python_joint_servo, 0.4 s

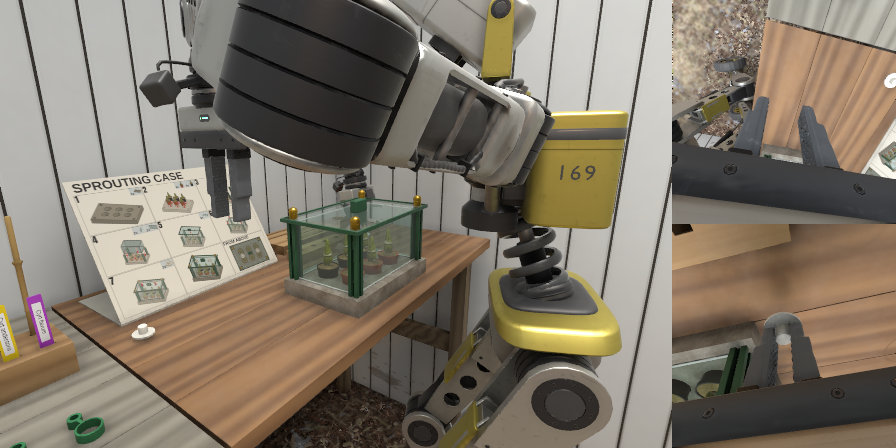R joints 84 75 -97 110 -86 86 54, 346 -341 870, -19 7 -98, -34 -94 0, 14. L joints 110 71 -86 118 -73 107 -60, 350 301 1063, 0 1 -100, 94 -34 0, 31. Torso joints 388. Base. Camera 86 687 1156, 31 -92 -25, -95 -31 -2
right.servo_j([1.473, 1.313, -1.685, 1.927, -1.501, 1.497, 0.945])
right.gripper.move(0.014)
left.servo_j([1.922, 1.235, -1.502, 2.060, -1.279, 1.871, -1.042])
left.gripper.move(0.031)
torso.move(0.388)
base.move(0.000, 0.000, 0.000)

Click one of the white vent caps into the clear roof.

right.servo_j([1.643, 1.102, -1.600, 1.783, -1.354, 1.702, 1.037])
right.gripper.move(0.008)
left.servo_j([1.914, 1.238, -1.502, 2.065, -1.285, 1.865, -1.042])
torso.move(0.391)
